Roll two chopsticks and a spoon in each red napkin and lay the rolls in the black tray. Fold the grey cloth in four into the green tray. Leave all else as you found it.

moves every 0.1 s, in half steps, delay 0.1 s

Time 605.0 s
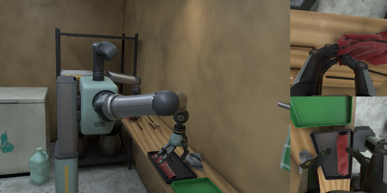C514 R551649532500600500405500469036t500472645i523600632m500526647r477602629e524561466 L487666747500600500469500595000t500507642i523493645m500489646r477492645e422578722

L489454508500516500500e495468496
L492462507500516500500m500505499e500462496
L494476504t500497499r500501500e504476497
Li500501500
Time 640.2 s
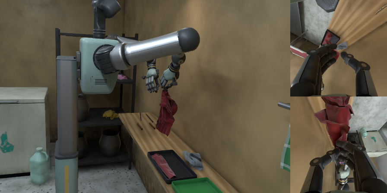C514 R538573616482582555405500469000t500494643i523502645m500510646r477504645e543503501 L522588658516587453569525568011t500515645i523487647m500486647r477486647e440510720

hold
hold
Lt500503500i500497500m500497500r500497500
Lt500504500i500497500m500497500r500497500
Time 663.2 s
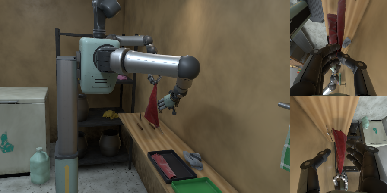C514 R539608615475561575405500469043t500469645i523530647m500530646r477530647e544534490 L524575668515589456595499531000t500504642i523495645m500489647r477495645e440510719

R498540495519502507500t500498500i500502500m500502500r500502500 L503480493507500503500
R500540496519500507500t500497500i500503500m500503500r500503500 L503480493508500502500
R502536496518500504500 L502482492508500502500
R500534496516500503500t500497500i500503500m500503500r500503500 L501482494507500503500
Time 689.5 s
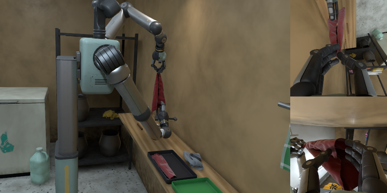C514 R535616667489447584492585553033t500474645i523525647m500525647r477525647e502599560 L526554666501591542400499504000t500504642i523495645m500489647r477495645e467461671

R497496496t500503500i500497500m500497500r500497500
R498496495t500504500i500496500m500495500r500495500e503498499
R500494496t500503501i500496501e503498499
R497494496t500504500i500496500m500496500r500495500
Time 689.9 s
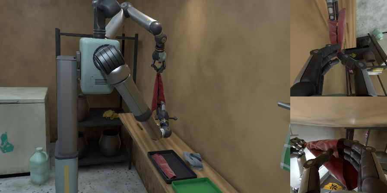C514 R536615666489447584492585552025t500478645i523521647m500521646r477521646e503599559 L526554666501591542400499504000t500504642i523495645m500489647r477495645e467460671

R498496495t500505500i500495500m500495500r500495500
R500496496i500495500r500495500
R498494495t500505500i500495500m500495500r500495500
R498494495i500495500m500495500r500496500
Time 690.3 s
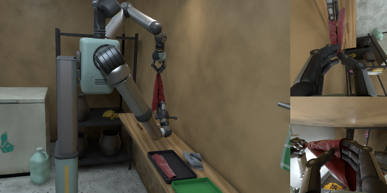C514 R536614665489447584492585553015t500483645i523516647m500516646r477515646e505599557 L526554666501591542400499504000t500504642i523495645m500489647r477495645e467460671

Rt500503499i500498499m500499499r500499499
R499496497t500501500i500499500m500499500r500499500
R499496497t500503500i500497500m500497500r500497500
Rt500504501i500496501
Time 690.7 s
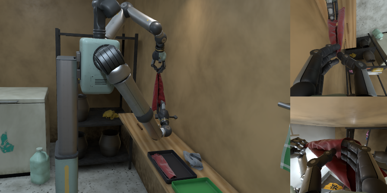C514 R536613665489447584492585553010t500485644i523513646m500514646r477513646e505599555 L526554666501591542400499504000t500504642i523495645m500489647r477495645e467460671

R499500497i500495500m500496500r500496500
Rt500505500i500495500m500496500r500496500
Rt500505500i500494500m500496501r500496501
Rt500505500i500495500m500496500r500496500
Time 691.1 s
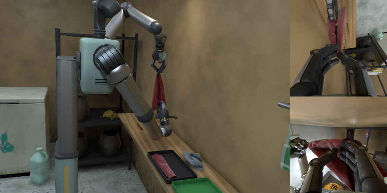C514 R536613665489447584492585553001t500490645i523508647m500509646r477509646e506599555 L526554666501591542400499504000t500504642i523495645m500489647r477495645e467460671

Rt500505500i500494500m500495500r500495500
Rt500506500i500495500m500493500r500494500
Rt500507499m500493499r500495500
Rt500505498i500498499m500495498r500499499
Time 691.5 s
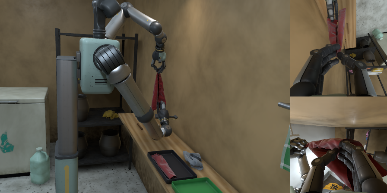C514 R536613665489447584492585553000t500492647i523502647m500508649r477503647e506599555 L526554666501591542400499504000t500504642i523495645m500489647r477495645e467460671

Rt500510495i500496498m500492496r500497498
Rt500514494i500495498m500489496r500495498
Rt500514493i500495498m500488495
Rt500513494
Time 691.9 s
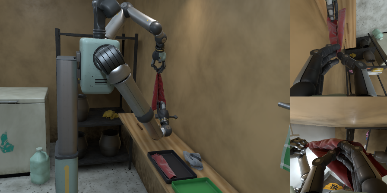C514 R536613665489447584492585552000t500495646i523497645m500510649r477498645e506599555 L526554666501591542400499504000t500504642i523495645m500489647r477495645e467460671

Rm500487495
hold
hold
hold
hold
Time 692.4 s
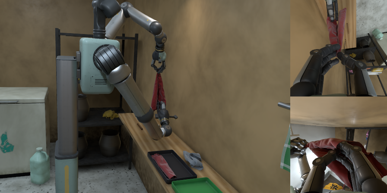C514 R536613665489447584492585553000t500495646i523495644m500510649r477497645e506599555 L526554666501591542400499504000t500504642i523495645m500489647r477495645e467460671

hold
hold
hold
R500498491497496501500 L498504499498500499500
R504496482493494501500 L498508499496500498500
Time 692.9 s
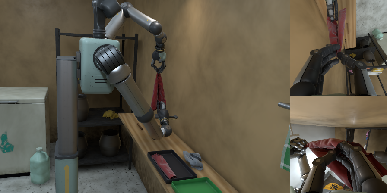C514 R536612664488448584492585552000t500495646i523495644m500510649r477497645e507599554 L526555666501591542400499504000t500504642i523495645m500489647r477495645e467461671

R507496477490492502500 L500508500496500500500
R506496474489490504500 L501508498494500499500e495502506
R507498470488490506500 L501510498494500499500
R506496468488490507500 L497510501494500499500
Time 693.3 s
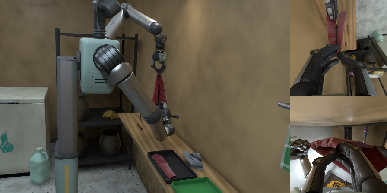C514 R537612660484453587487588545000t500495646i523495644m500511649r477497645e515597546 L526556666501592538400500503000t500504642i523495645m500489647r477495645e466461673

R506494468486490507500 L497512501494500499500
R509494467484490506500 L499512502494500499500
R510494465486490507500 L500512500494500499500
R508494464486490507500 L500512500491500500500
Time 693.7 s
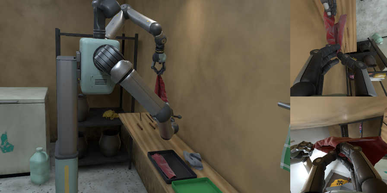C514 R540610652479463591478592532000t500495646i523495644m500511649r477497645e528588531 L526559666502594533400500504000t500504642i523495645m500489647r477495645e465463677

R507494466483490508500 L499514502491500500500
R509492467481490508500 L499514502492500498500
R509492467481490508500e538446463 L499514502492500498500
R508492469481492508500 L501514503492500498500
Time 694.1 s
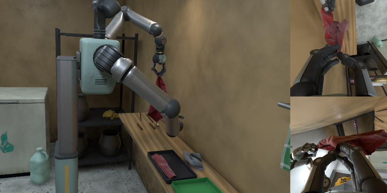C514 R542609645475475593470594518000t500496646i523495644m500511649r477497645e537578521 L527562667502596527400501503000t500504642i523495645m500489647r477495645e464466682

R507492470481492508500 L501514503492500498500
R507492472481492508500 L500514500492500498500
R505490476480494510500 L500512500492500498500
R504490478480494510500 L499512502493500501500
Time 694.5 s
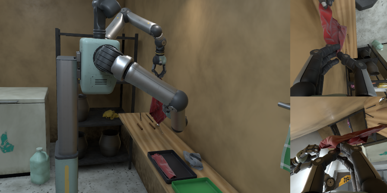C514 R544607640472485595464593504000t500496646i523495644m500511650r477497645e541570515 L527564667502598522400502503000t500504642i523495645m500489647r477495645e464468685

R505490480478494509500 L498514504491500500500
R503490484477496511500 L501514503492500498500
R503488484476496513500 L500514504492500498500
R501488483475496515500 L500514504492498498500
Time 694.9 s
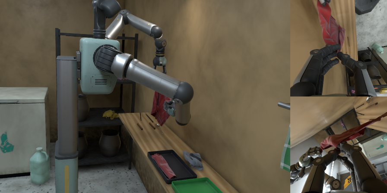C514 R545605636470499595456589487000t500496645i523495644m500511650r477497645e545559509 L528567668503599516400502503000t500504642i523495645m500489647r477495645e463471689

R503486484473498516500 L501516503490498498500e498526528
R502484486471500515500 L501516503490500498500e499530530
R502484486469502514500 L500516504490500498500e497526525
R501484485468502516500 L502516505489498499500e497522521
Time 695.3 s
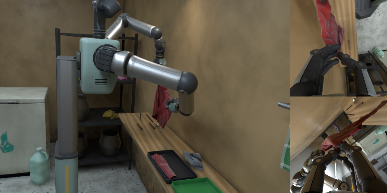C514 R546602632468515594446578469000t500496645i523495644m500511650r477497645e547547504 L529570669504600508400504502000t500504642i523495645m500489647r477495645e462476694

R501484485470504517500 L500516504489498499500e497524521
R502482487470506517500 L500516504490498498500e495526524
R502480487467506518500 L502518505490498498500e497530525
R502482487465508517500 L502516505490498498500e496530522
